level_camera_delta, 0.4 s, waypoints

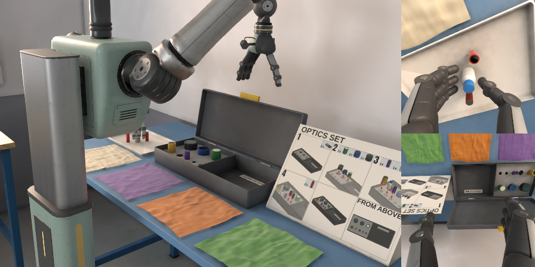R 204 237 1380, 0 100 0, -69 0 72, 126, tips 0 -75 145, 23 74 147, 0 74 147, -23 74 147. L -285 601 1880, -1 100 0, -26 0 97, 36, tips 0 28 145, 23 -26 147, 0 -26 147, -23 -26 146. Base. Camera 647, 1 30 95, 100 -2 0

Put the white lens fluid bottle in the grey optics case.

R500500500 L500500503500500500488t500494500i500506500m500507500r500505500 B500500500
